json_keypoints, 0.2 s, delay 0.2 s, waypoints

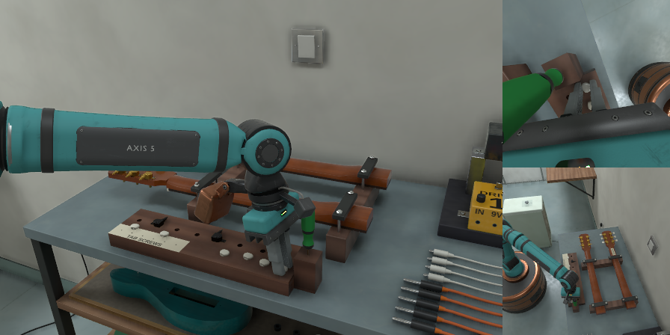R 563 -611 46, -4 -17 -98, -97 23 0, 15. Base. Camera -72 -845 555, 83 37 -42, 39 -92 -4
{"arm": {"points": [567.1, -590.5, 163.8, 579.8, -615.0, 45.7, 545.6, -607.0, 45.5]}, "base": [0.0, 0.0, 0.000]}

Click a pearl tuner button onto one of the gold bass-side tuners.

{"arm": {"points": [567.2, -591.1, 167.0, 577.1, -615.0, 48.9, 548.2, -608.2, 48.8]}, "base": [0.3, 0.1, 0.000]}
